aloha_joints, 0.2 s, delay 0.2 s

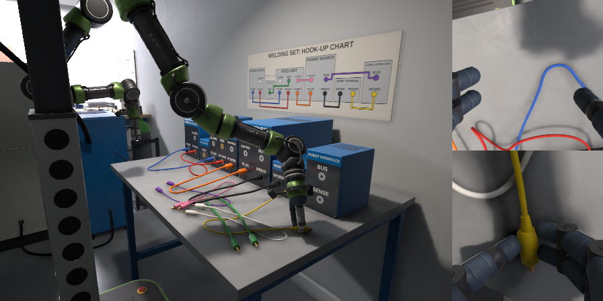R joints 34 21 49 -41 -71 -68, 458 -554 818, 13 -5 -99, 62 78 4, 11, tips 0 -14 144, 12 14 146, -12 15 146. L joints 3 -43 138 -37 -79 -107, 229 290 1004, 5 -2 -100, 29 96 0, 84, tips 0 51 145, 12 -50 146, -12 -50 147. Torso joints 794. Base. Camera -149 -1044 1230, 55 80 -22, 82 -57 0
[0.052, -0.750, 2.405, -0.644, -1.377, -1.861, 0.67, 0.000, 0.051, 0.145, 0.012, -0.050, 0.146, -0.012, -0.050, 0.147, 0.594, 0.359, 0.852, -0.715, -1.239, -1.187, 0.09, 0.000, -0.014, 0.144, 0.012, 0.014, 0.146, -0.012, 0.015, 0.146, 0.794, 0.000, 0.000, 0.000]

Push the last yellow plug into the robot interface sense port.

[0.053, -0.750, 2.405, -0.644, -1.376, -1.862, 0.67, 0.000, 0.052, 0.145, 0.012, -0.050, 0.146, -0.012, -0.051, 0.147, 0.581, 0.333, 0.931, -0.716, -1.261, -1.233, 0.00, 0.000, 0.010, 0.132, 0.012, -0.008, 0.136, -0.012, -0.005, 0.137, 0.794, 0.000, 0.000, 0.000]
